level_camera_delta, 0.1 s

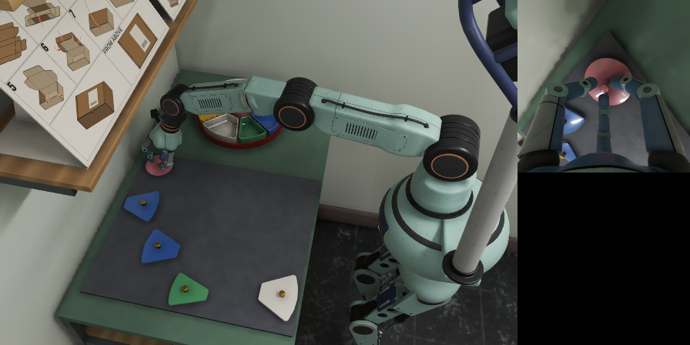R -311 1136 1005, -35 94 -3, 94 35 6, 22, tips 0 -19 147, 16 10 147, -16 10 146. Base. Camera 1177, 0 77 64, 100 0 0

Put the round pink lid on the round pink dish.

R500507500500500500501t500500500i500500500m500500500
